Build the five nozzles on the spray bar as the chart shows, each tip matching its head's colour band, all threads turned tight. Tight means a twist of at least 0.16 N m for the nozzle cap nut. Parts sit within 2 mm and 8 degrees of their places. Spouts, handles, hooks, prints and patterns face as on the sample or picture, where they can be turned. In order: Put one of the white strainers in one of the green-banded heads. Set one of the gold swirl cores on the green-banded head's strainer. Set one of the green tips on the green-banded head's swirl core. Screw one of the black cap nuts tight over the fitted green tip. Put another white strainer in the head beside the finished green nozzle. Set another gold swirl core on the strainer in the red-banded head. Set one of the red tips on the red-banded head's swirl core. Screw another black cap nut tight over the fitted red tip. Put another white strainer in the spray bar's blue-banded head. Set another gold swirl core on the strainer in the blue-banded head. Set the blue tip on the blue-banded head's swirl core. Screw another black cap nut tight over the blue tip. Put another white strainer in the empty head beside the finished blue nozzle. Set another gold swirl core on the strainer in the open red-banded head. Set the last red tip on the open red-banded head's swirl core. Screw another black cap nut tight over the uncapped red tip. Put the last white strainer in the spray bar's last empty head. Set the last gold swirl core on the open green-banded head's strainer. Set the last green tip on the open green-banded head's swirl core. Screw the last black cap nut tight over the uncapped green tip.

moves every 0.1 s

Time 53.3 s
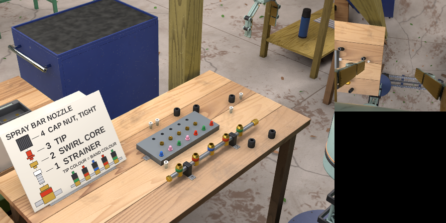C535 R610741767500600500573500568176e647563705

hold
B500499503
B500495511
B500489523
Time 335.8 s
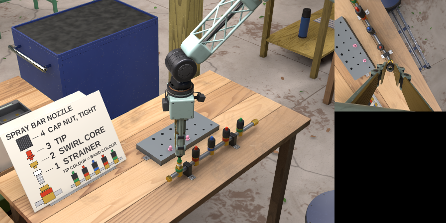C535 R512772585500600501511501401029e599613614

hold
hold
hold
R500500500500500499500
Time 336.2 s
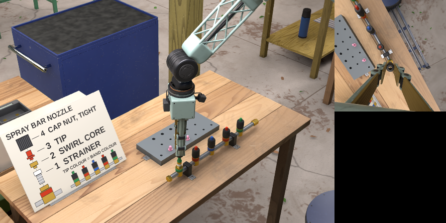C535 R512772585500600500511500401029e599612614

R500500500
R499503500
R500507500
R500511500
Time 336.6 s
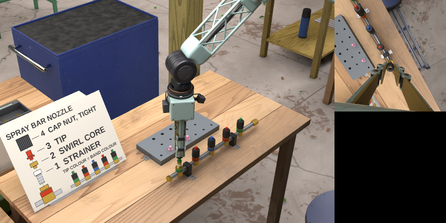C535 R512773585500600500511500401029e598614614

R500514500
R500515500
R500515500500500501500
R500512500
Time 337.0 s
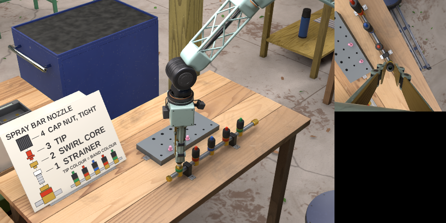C535 R512780585500600500511500401029e596617613

R500511500
R500509500
R500507500
R500505500
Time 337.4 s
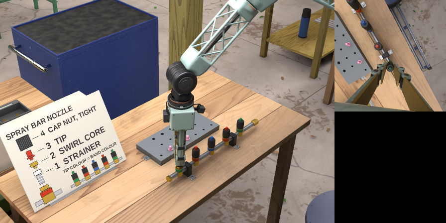C535 R512783585500600500511500401029e595619613

R500504500
hold
hold
R500502500500515500500
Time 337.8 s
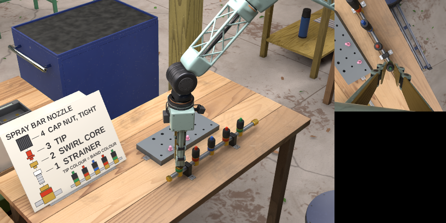C535 R512784585500600500509500400029e595620613

R500502500500531500500
R500502500500539500500
R500502500500540500500
R500502500500541500500
